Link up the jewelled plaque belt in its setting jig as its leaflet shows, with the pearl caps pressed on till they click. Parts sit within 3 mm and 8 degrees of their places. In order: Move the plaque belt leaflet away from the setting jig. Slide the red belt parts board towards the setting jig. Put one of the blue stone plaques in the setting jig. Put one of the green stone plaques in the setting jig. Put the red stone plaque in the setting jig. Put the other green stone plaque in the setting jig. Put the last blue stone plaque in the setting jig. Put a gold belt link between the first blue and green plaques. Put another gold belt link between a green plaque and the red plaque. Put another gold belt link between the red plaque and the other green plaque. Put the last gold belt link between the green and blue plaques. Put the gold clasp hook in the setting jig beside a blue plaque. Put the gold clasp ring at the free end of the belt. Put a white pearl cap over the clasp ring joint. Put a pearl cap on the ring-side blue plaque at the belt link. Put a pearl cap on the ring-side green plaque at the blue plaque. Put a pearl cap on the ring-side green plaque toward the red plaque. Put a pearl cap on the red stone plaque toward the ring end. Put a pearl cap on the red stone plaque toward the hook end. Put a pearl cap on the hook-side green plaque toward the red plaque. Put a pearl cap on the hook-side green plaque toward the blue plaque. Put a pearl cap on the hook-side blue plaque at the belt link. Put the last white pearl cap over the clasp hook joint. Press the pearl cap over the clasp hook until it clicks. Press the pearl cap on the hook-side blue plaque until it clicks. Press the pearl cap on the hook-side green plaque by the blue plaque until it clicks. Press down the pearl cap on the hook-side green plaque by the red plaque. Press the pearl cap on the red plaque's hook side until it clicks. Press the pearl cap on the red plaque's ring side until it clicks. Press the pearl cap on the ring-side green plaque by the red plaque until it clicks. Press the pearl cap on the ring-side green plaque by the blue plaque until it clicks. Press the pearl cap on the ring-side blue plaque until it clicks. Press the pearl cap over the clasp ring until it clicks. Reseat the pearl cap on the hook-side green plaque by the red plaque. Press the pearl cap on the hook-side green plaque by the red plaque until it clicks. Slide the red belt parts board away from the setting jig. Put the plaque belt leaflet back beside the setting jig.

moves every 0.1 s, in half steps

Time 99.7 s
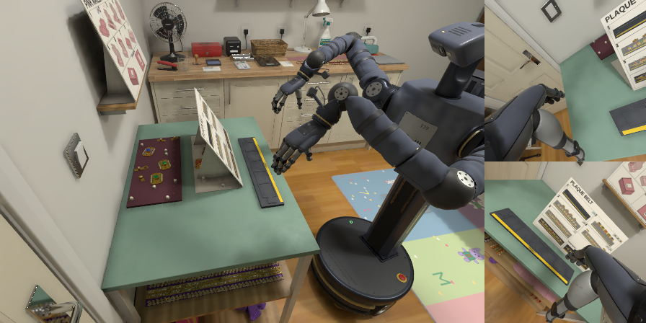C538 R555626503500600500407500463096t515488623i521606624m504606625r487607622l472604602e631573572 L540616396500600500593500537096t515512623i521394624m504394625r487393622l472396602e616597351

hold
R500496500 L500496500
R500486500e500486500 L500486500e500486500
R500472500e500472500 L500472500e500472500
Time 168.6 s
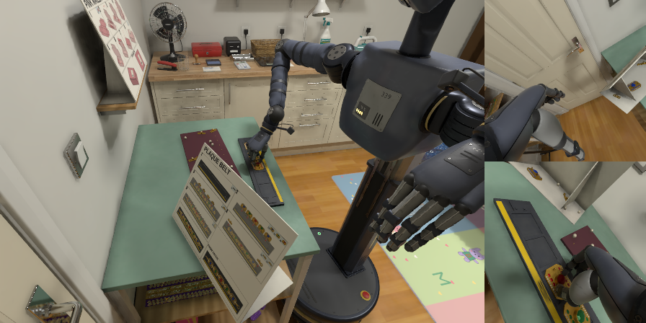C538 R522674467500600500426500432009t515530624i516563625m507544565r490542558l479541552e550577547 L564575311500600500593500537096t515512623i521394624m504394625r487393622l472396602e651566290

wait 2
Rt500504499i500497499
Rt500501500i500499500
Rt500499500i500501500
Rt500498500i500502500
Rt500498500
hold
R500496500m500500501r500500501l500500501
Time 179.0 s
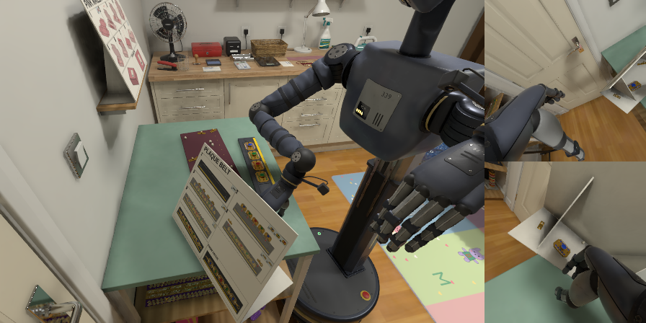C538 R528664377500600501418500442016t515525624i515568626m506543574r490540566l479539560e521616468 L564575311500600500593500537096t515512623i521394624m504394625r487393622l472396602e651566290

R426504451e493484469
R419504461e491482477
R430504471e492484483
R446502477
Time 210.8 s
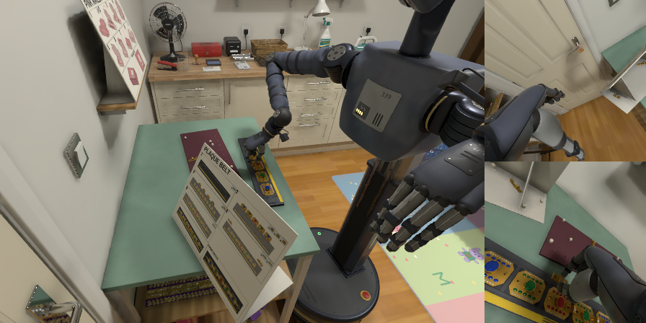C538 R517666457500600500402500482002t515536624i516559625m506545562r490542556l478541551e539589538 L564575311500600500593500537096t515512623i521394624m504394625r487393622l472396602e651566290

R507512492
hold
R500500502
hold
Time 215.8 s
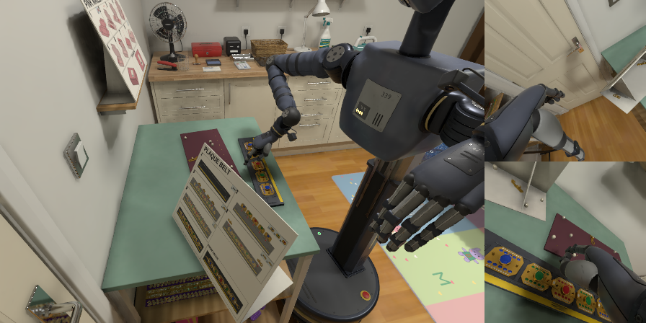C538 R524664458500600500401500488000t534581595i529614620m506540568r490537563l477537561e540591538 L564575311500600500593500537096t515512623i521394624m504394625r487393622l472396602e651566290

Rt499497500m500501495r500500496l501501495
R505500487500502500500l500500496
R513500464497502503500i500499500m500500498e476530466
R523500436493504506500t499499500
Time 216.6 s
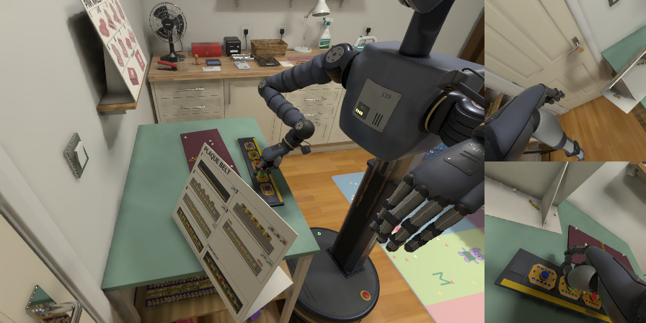C538 R531665437495600493400494492000t532578594i529610622m506540564r490537559l478537555e532612516 L564575311500600500593500537096t515512623i521394624m504394625r487393622l472396602e651566290

R537504400490504508500e495574386
R537504400490504508500e505568386
R537504400489506507500e514558386
R539504399489506507500e520550389
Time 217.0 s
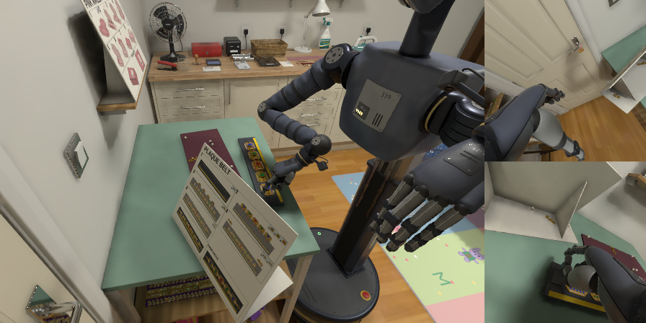C538 R540666412489598484401488497000t532578594i529610622m506540564r490537559l478537555e532627491 L564575311500600500593500537096t515512623i521394624m504394625r487393622l472396602e650566290

R537504400490504508500e527542392
R537506400490504508500e532534395
R537504398487506507500e537526398
R537504400487506507500e542520403
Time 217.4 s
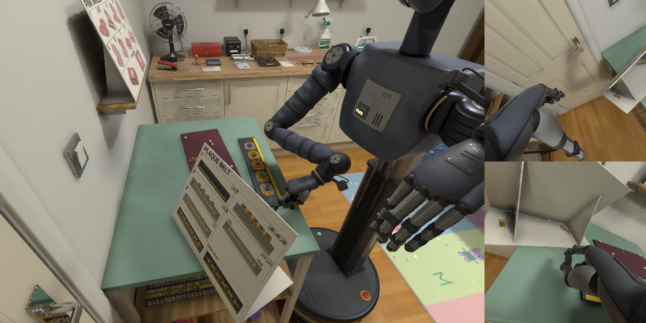C538 R547667390482596477402482503000t532578594i529610622m506540564r490537559l478537555e539634468 L564575311500600500593500537096t515512623i521394624m504394625r487393622l472396602e651566290

R537504400489504507500e545514406
R539504399489504507500e559516413
R537504398487504507500e582526426
R534504406489504507500e585522438
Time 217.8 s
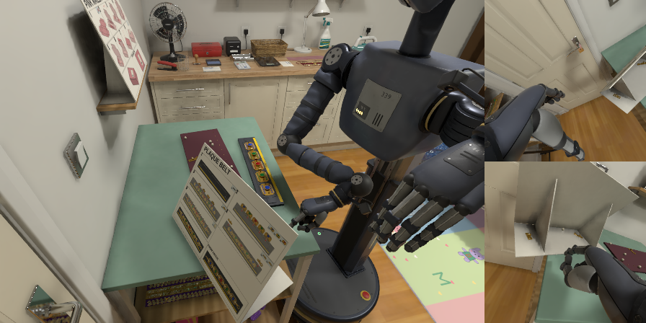C538 R555668368476593471403478508000t532578594i529610622m506540564r490537559l478537555e552638450 L564575311500600500593500537096t515512623i521394624m504394625r487393622l472396602e651566290

R522502444493502506500
R508500480
hold
hold
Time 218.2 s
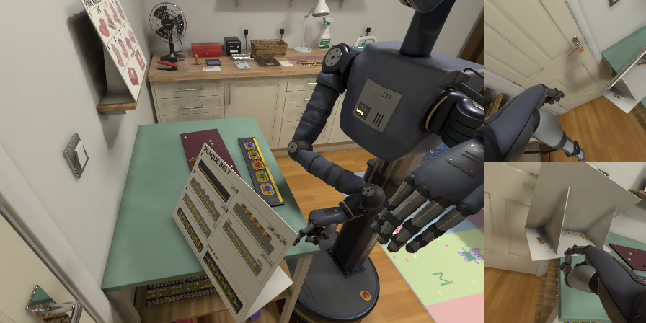C538 R558668360474591468404476510000t532578594i529610622m506540564r490537559l478537555e558639444 L564575311500600500593500537096t515512623i521394624m504394625r487393622l472396602e651566290

hold
hold
Lt505497501i500497499m500499500
Lt534476501i501487494m500492499r500497499
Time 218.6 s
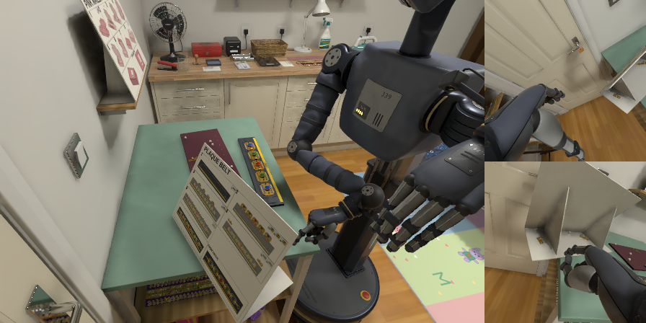C538 R558668360474591468403476509000t532578594i529610622m506540564r490537559l478537555e558639445 L564575311500600500593500537096t516511623i521394624m504394625r487393622l472396602e651566290

Lt557446489i503478488m500478495r499488496l498496497
Lt553420469i505468477m500465486r497476488l494493495
Lt516412454i505474479m500468484r496472484l491487489
Lt485433461i503485486m500480486l490484486
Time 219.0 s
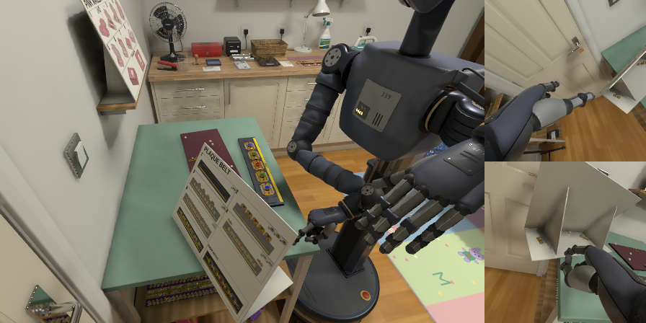C538 R558668361474591468403476509000t532578594i529610622m506540564r491537559l478537555e558639445 L564575311500600500593500537058t580434597i526362604m504359614r485370611l467391599e651566290

Lm500490491r498490492l493489489
Lt486488493i500501500m501497496l497495494
Lt494502505i501508508m500518512r500509506
Lt493511513i502519516m501575517r503554518l502522512
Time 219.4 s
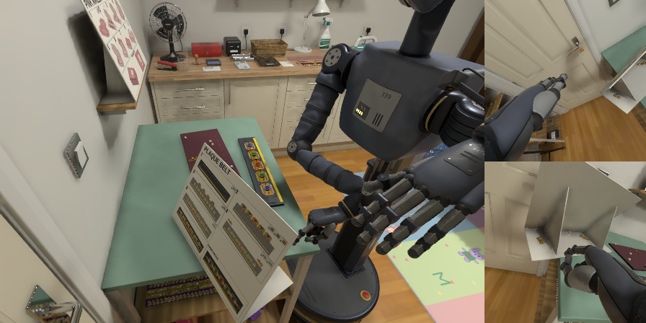C538 R558668361474591468403476509000t532578594i529610622m506540564r490537559l478537555e558639445 L564575311500600500593500537026t557399577i527361602m504354609r483362605l461382592e651566290

Lt486517516i502524517m501605481r506595493l510563507
Lt478519513i502518511m501583445r506587452l516579475
Li501511506m501536443r504547439l512554453
Lt489505502i500508504r501509460l508518457
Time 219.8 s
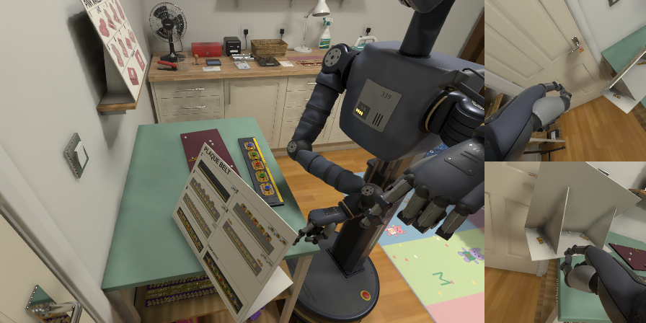C538 R558668361474591468403476509000t532578594i529610622m506540564r491537559l478537555e558639445 L564575311500600500593500537000t536418594i529384618m505460572r490464573l475463574e651566290

Lt497502500m500500492l503500481
Lt500502500r500499496l501500494
R494498510502494500500 L500514500
R485494526508484500500e484508540 L498542500498500502500l500500499
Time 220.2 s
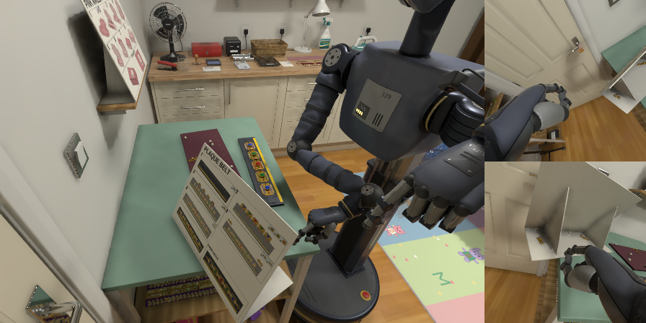C538 R558668361474591468403476509000t532578594i529610622m506540564r490537559l478537555e557639446 L564575311500600500593500537000t533420594i529390621m505460564r490462559l478463555e651566290

R473492545515470501500e465508565 L496572499497500505500
R466490559516460500500e438494581 L496598499497500507500t499501500
R459488564519456502500e421476587 L494612499497498507500t499500500
R458486567521454502500e419464588 L494618499498498509500
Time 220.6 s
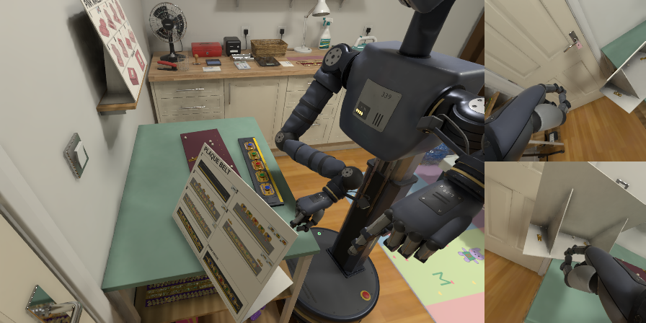C538 R551666373481595473405476479000t532578594i529610622m506540564r490537559l478537555e546638461 L563595311496600498593504538000t533422594i529390621m505460564r490462559l478463555e662565294

R458488567521454502500e422456589 L493618497498500509500
R459488566520454500500e426446590 L495618497496500509500
R459488564520454500500e432436591 L494618501496500509500
R459486564521452502500e440428591 L493618506498500509500
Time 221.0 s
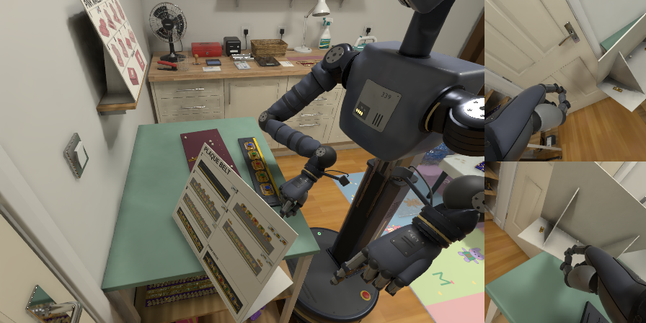C538 R542663387488598483418481445000t532578594i529610622m506540564r491537559l478537555e530627481 L561620310491599496592510538000t533422594i529390621m505460564r490462559l478463555e665564295

R459488566521452502500e451422591 L489616515498498509500
R459488566520454500500e458416587 L486610528495498507500
R461488564520454500500e465412582 L484598538495500507500
R461488564520454500500e476412575 L481584545495500507500
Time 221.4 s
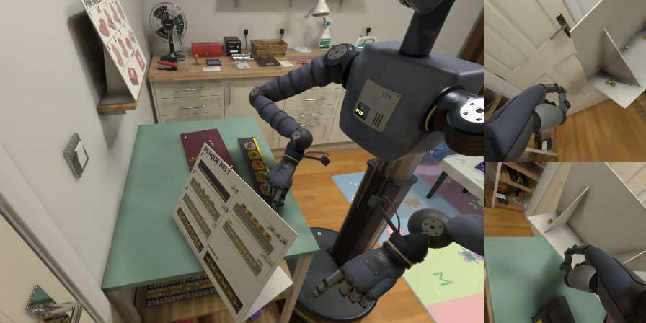C538 R534661401491599495443491418000t532578594i529610622m506540564r490537559l478537555e521609499 L558644315485599494591516538000t533422594i529390621m505460564r490462559l478463555e655572291

R466488557518460500500e485422563 L479572552497500507500
R473490545515470501500e492440545 L479564560497500507500
R484494528508482500500 L477560564497498507500
R492498512504492499500 L476556569497498507500
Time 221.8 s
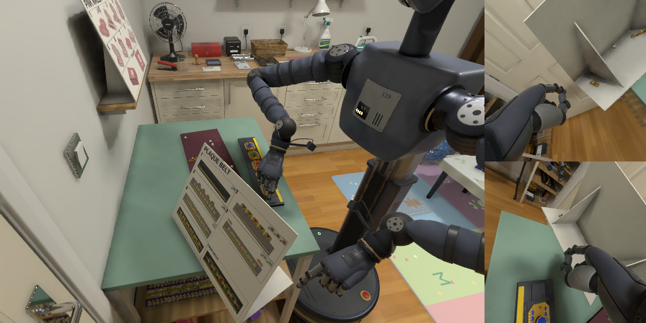C538 R528659411490599503463499407000t532578594i529610622m506540564r490537559l478537555e519597509 L554658328481598492590521538000t533422594i529390621m505460564r490462559l478463555e642586290

L474552569497500507500
L477550571497500505500
L479546564497500505500e443570527
L482538555e453556527
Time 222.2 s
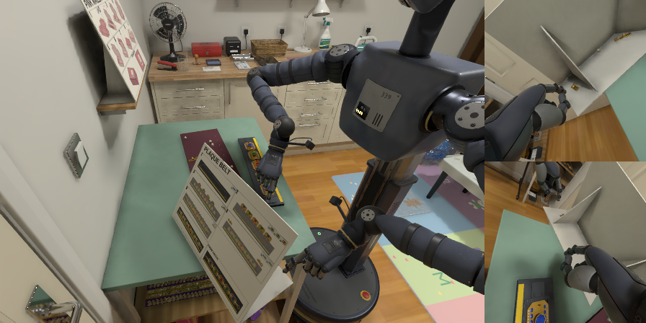C538 R528659412491600504464500407000t532578594i529610622m506540564r491537559l478537555e519596510 L549669342477597490589525538000t533422594i529390621m505460564r490462559l478463555e629603295

L487524536498500502500e469536519
L495510515
hold
L500500500
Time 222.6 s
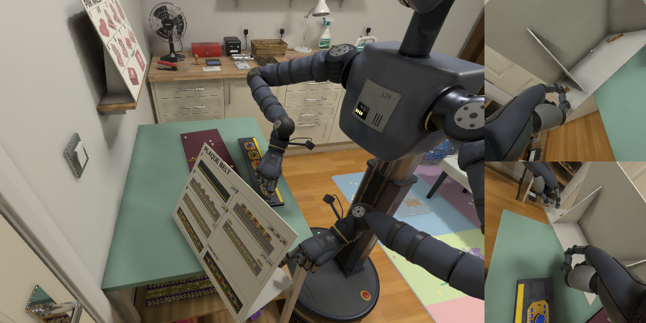C538 R528659412491600504464500407000t532578594i529610622m506540564r491537559l478537555e519596510 L547672347476596489589526538000t533422594i529390621m505460564r490462559l478463555e625607297

L500500500
L490504494
L474512483
L457520475
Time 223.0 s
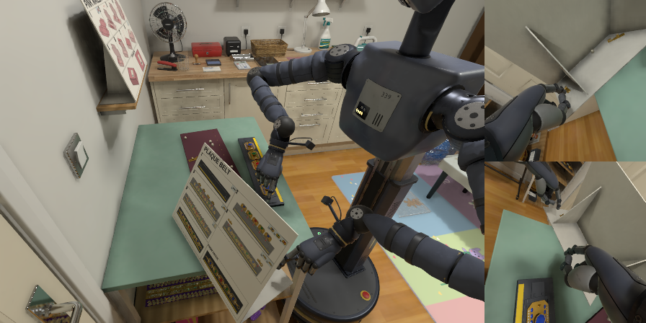C538 R528659412491600504464500407000t532578594i529610622m506540564r490537559l478537555e519596510 L544673345476596489589526538000t533422594i529390621m505460564r490462559l478463555e624607297

L450524468
L454524469
L464522477
L477520487e484502503
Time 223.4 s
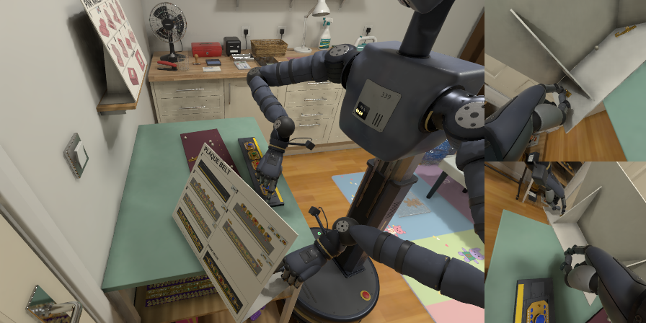C538 R528659412491600504464500407000t532578594i529610622m506540564r490537559l478537555e519596510 L535678339476596490589526538000t533422594i529390621m505460564r490462559l478463555e620608298

L486520491
L493518495
L498518498
L500514500
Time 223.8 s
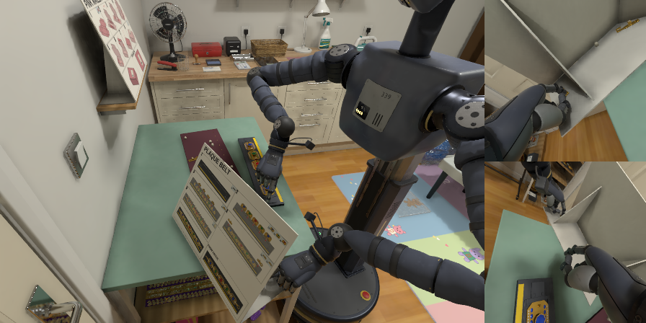C538 R528659412491600504464500407000t532578594i529610622m506540564r491537559l478537555e519596510 L533682338476596490589526538000t533422594i529390621m505460564r490462559l478463555e619609299

L502506500
hold
L500502500500500500500
Li500503501
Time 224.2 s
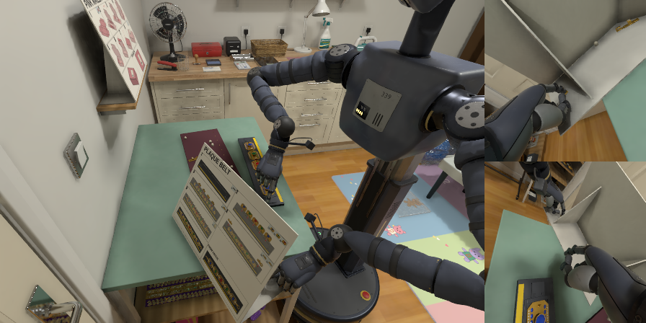C538 R528659412491600504464500407000t532578594i529610622m506540564r490537559l478537555e519596510 L533683338475596489589527537000t533422594i529388621m505460564r490462559l478463555e619610299

hold
Li500503501
L506502501i500503501
L513500501
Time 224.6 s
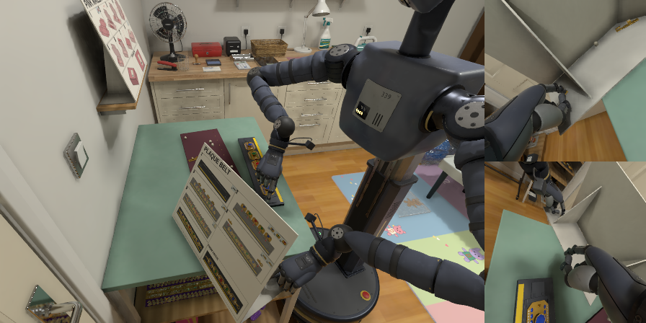C538 R528659412491600504464500407000t532578594i529610622m506540564r490537559l478537555e519596510 L533683338475596489589527538000t533422594i529388621m505460564r490462559l478463555e619610299

L521500503i500504501
L530500508
L537502510i499504502
L543502511
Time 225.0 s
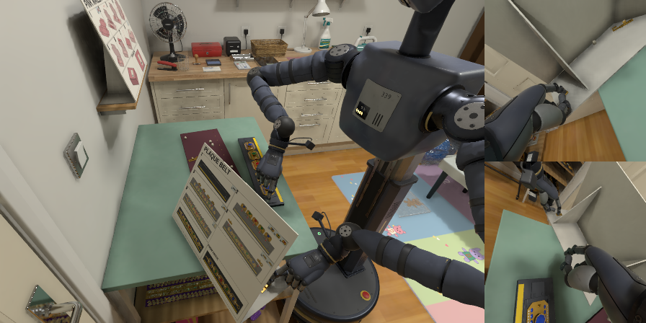C538 R528659412491600504464500407000t532578594i529610622m506540564r490537559l478537555e519596510 L540683340475596489589527538000t533422594i529390621m505460564r490462559l478463555e623610299

L545502510e521494495
L546502512e520494496
L543500511e520494496
L539498508
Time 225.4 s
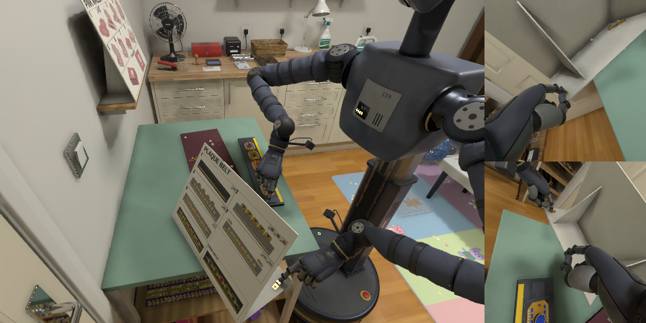C538 R528659412491600504464500407000t532578594i529610622m506540564r491537559l478537555e519596510 L549682342475596489589527538000t533422594i528391622m505460564r490462559l478463555e627609298

L530488506i500503501
L521476502
L524464497i500500499
L538456494i500498499
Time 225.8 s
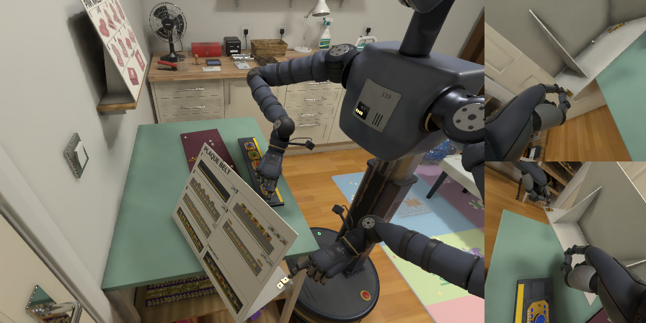C538 R528659412491600504464500407000t532578594i529610622m506540564r490537559l478537555e519596510 L555677342475596489589527538000t533422594i528393622m505460564r490462559l478463555e632606296

L545456492i500497499
L541462493
L526474496
hold
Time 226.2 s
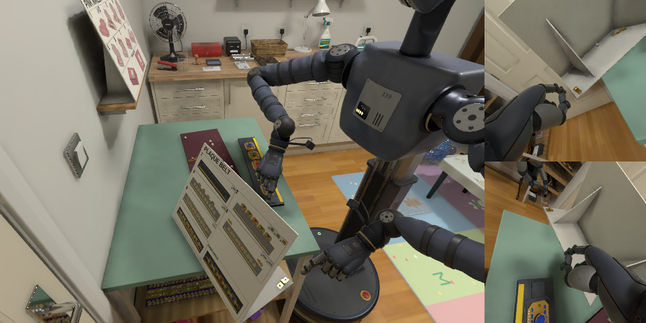C538 R528659412491600504464500407000t532578594i529610622m506540564r490537559l478537555e519596510 L562670341475596490589527538000t533422594i528390621m505460564r490462559l478463555e639599294

L500498500
hold
hold
Rt500498503i499500500
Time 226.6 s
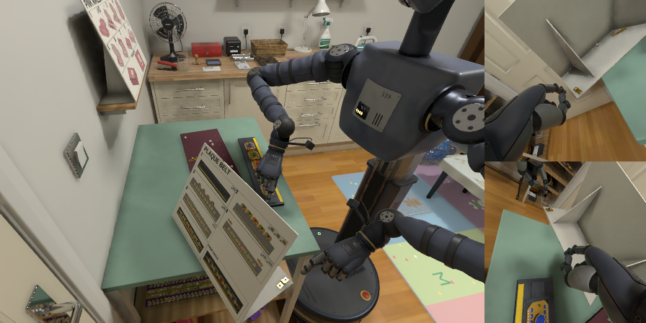C538 R528659412491600504464500407000t532578594i529610622m506540564r490537559l478537555e519596510 L562670341475596489589527538000t533422594i528390621m505460564r490462559l478463555e639599294

Rt499483517i496499501m500501502r500501501
Rt493450532i491498502m500501505r500501503l501501501
Rt488424527i490496502m500503508r500501504l501501502
Rt486428512i492496502m501502507r500501504l501501504
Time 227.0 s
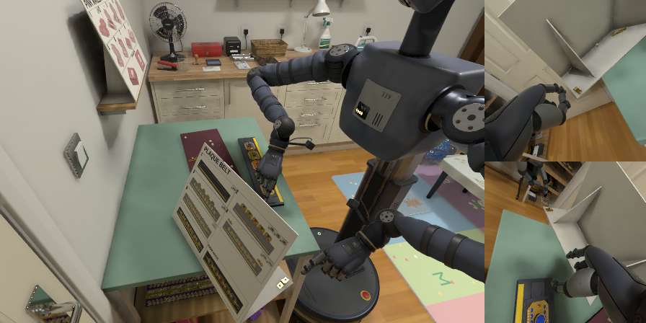C538 R528659412491600504464500407039t524520628i519607623m506542570r491538562l479538556e519596510 L562670341475596489589527538000t533422594i528390621m505460564r490462559l478463555e639599294

Rt488454498i495497500m501502505r500501503
Rt493479495m500501503l500501502
Rr500501501
Rt499497499r500501501l500501501
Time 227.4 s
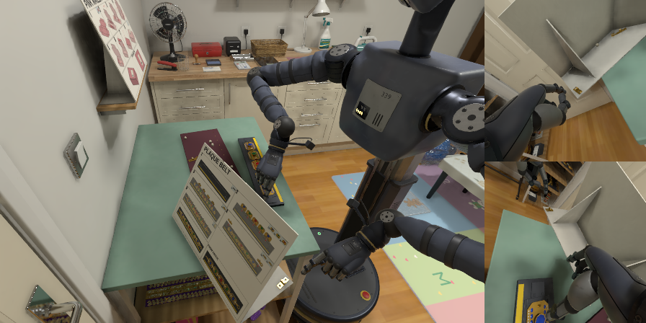C538 R528659412491600504464500407069t515488623i515601625m506543574r491539564l479539559e519596510 L562670341475596489589527538000t533422594i528390621m505460564r490462559l478463555e639599294

Rt500509501i500497500r500501502 L501498496
Rt500518501i500489500 L501482477502500498500
R501500496500498500500t500517501 L502462454501500496500
R509502475498488502500t500514500 L502442428503500493500
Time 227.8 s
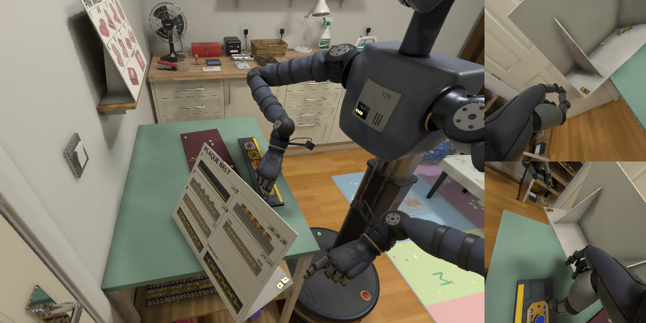C538 R528659411491600503465500406047t515505624i516590626m506543574r491540566l479539560e519596509 L562664334478597490589525538000t533422594i528390621m505460564r490462559l478463555e642593292

R520504451499474504500t500514500i500492499 L502428409505500493500
R531506426500462508500t500514500i500488500 L503414403505500493500
R535510408498452509500t500512500i500487500e471504408 L504406409504502491500
R539512399498448509500t500509500i500488500e471496398 L505398423504502491500
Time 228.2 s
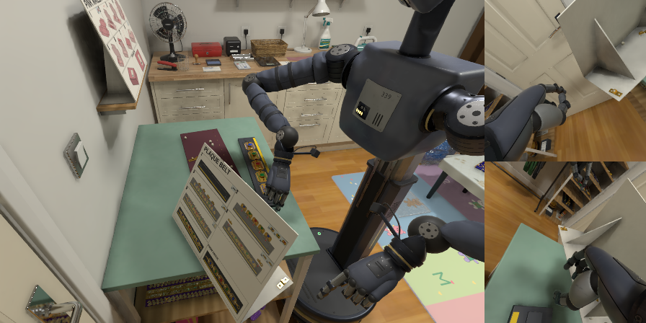C538 R534661394485599499495498400026t515520624i516578625m506543574r491540566l479539560e514598495 L563646314484598493591518538000t533422594i528390622m505460564r490462559l478463555e657571292

R539512399498448511500t500508500i500488500e476492393 L506392437504500491500
R539510401496448511500t500497500i500497500e482484391 L508386453504500491500
R537510401496448509500t500503499i500495499m500500499r499500499l500500499e488478392 L509384467504500491500
R537510400498448509500t500501500i499497500m501500500r499500500l501500500e497470384 L508382480504502491500e535478521
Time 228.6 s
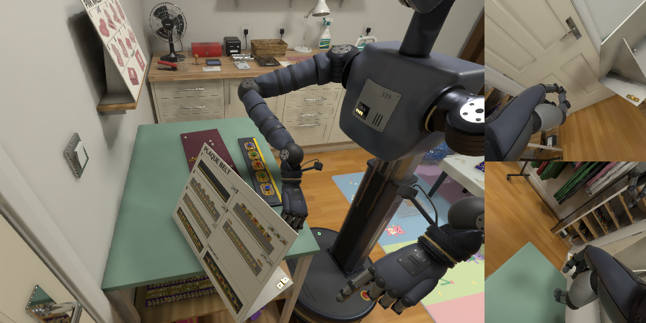C538 R543663372479597491533498406018t515523624i516570625m506543574r490540566l478539559e510595472 L565622305490599495592511538000t533422594i528390621m505460564r490462559l478463555e668559297

R537512400498448509500e504460378 L508382490504502491500e523492513
R535512400498446509500t500503501i500497501m500500501 L508382492504500491500
R527512402498450509500t500501500i500498500 L509384494504500491500
R500512406497466507500t500507499i501492498m499500499r500500499l500500499e532484407 L507382494505502493500
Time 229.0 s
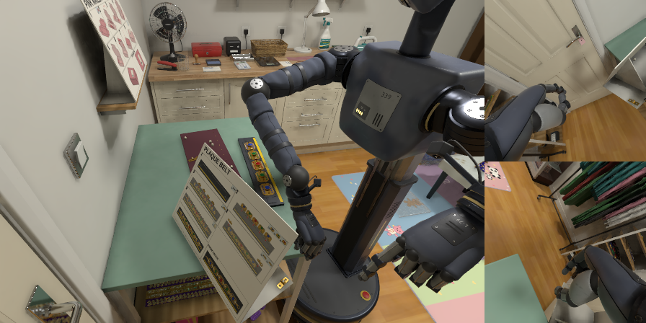C538 R549666351478596482565501424014t515526624i515566626m506543574r490540566l479539560e513584444 L567596303496600497593505537000t533422594i528390622m505460564r490462559l478463555e671558299

R475512415497484503500t500502500i500499500m500501500r501500500l500499500e532540452 L507388494505502493500
R466512438l500499500e528562477 L505410497505500493500
R466510458m500500501r500500501l500500501e522552489 L502436500503500493500
R479506478l500501500 L500468500
